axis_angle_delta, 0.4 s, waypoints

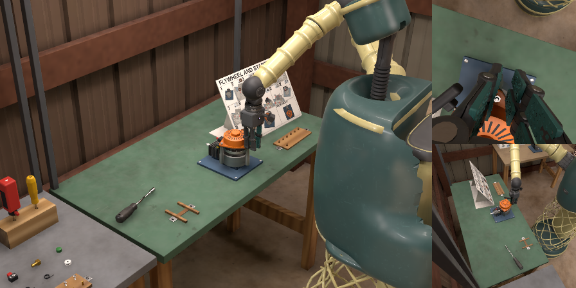R 581 -179 135, -2 0 -100, 2 100 0, 16. Base. Camera -509 1472 1279, 53 -69 -50, -79 -61 0

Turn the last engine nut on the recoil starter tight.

position: -0.3 -0.7 -0.1; rotation: 0.31 -0.92 0.25 0.2; gripper: 1.4
base: 0.0 0.0 0.0
